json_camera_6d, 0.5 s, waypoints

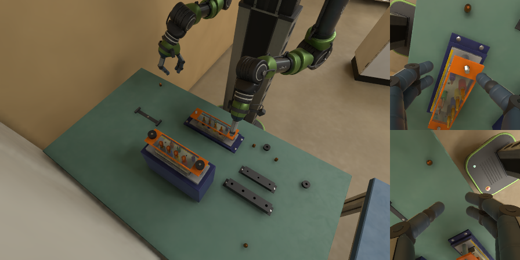R -103 -271 920, 2 53 85, 90 -37 21, 30, tips 0 -24 146, 12 23 147, -12 23 147. L 156 -20 793, 2 49 87, -35 82 -45, 61, tips 0 40 145, 12 -39 147, -12 -39 147. Base. Camera 763, -2 -53 -85
{"right": {"position": [-0.103, -0.271, 0.920], "rotation": [-0.426, -0.763, 0.486, 0.904, -0.371, 0.211], "gripper": 0.030, "thumb": [0.000, -0.024, 0.146], "index": [0.012, 0.023, 0.147], "middle": [-0.012, 0.023, 0.147]}, "left": {"position": [0.156, -0.020, 0.793], "rotation": [0.938, 0.294, -0.184, -0.346, 0.820, -0.455], "gripper": 0.061, "thumb": [0.000, 0.040, 0.145], "index": [0.012, -0.039, 0.147], "middle": [-0.012, -0.039, 0.147]}, "base": [0.000, 0.000, 0.000]}

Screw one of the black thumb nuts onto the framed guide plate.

{"right": {"position": [-0.103, -0.271, 0.920], "rotation": [-0.426, -0.763, 0.486, 0.904, -0.371, 0.212], "gripper": 0.030, "thumb": [0.000, -0.024, 0.145], "index": [0.012, 0.023, 0.147], "middle": [-0.012, 0.024, 0.147]}, "left": {"position": [0.290, 0.050, 0.806], "rotation": [0.998, -0.066, 0.021, 0.067, 0.864, -0.499], "gripper": 0.062, "thumb": [0.000, 0.040, 0.145], "index": [0.012, -0.039, 0.147], "middle": [-0.012, -0.039, 0.147]}, "base": [0.000, 0.000, 0.000]}
